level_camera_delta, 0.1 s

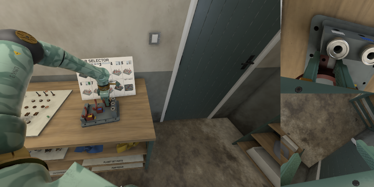R 509 46 210, 0 100 0, -93 0 36, 110. L -225 479 448, -3 100 -7, 21 -7 -98, 28. Base. Camera 526, 0 66 75, 100 0 0

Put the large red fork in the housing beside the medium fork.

R500500500 L499501498506500497490 B500500500
